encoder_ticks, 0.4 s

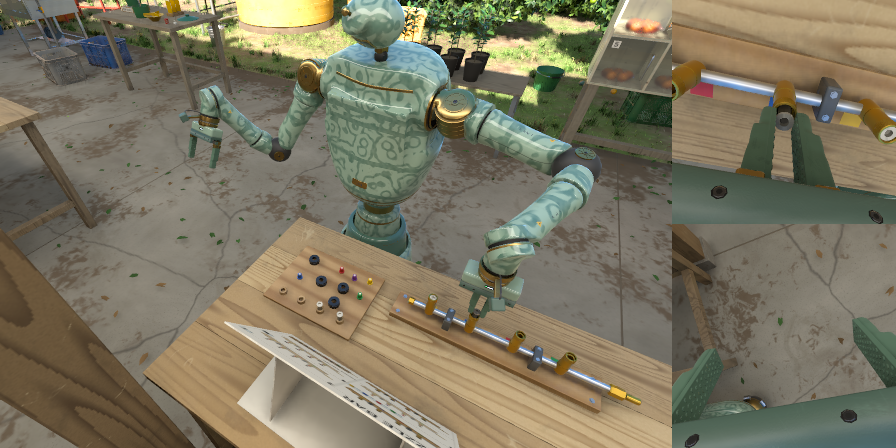R joints 23 19 44 118 132 165 77, 409 -501 143, 48 0 -88, 0 -100 0, 110. L joints 64 84 -64 100 116 -99 52, 410 502 119, 0 0 -100, 11 -99 0, 15. Torso joints 311. Base. Camera 967 521 791, -59 -45 -67, -60 80 0
2306,2268,2547,3395,3551,3925,2920,110,2774,3002,1321,3182,3364,919,2642,15,311,0,0,2048

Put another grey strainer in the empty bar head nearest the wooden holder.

2306,2268,2547,3395,3551,3925,2920,110,2762,2998,1316,3179,3348,941,2634,12,311,0,0,2048
